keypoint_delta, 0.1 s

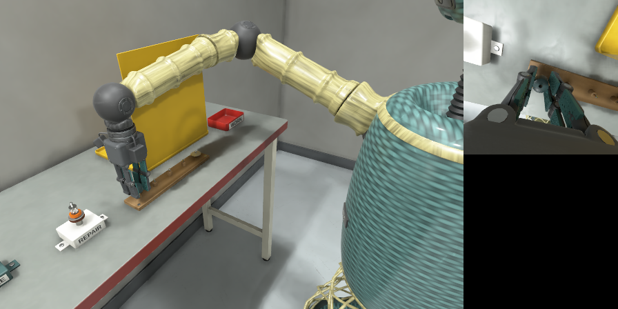R -267 451 597, -1 100 0, 54 0 84, 25. Base. Camera 502, -2 52 85, 100 4 0

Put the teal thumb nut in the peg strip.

R500504500509501511495500489 B500500500
